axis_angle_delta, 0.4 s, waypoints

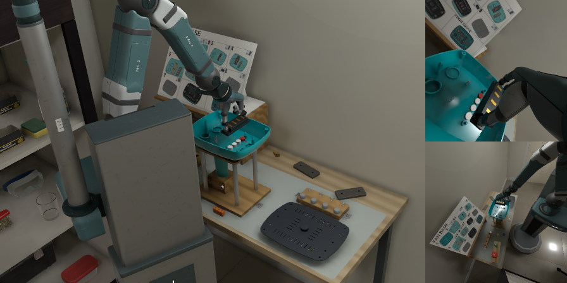R 185 -401 320, -7 -2 -100, 37 -93 0, 57, tips 16 -1 125, 15 96 126, 6 45 63. Base. Camera -1116 278 1194, 77 -35 -54, -45 -89 -7

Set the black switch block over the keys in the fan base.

position: 0.2 0.1 -4.2; rotation: -0.23 -0.15 0.96 0.2; gripper: 4.1; thumb: 0.1 2.0 0.1; index: 0.0 -1.9 0.2; middle: 0.0 0.0 0.0
base: 0.1 0.0 0.0
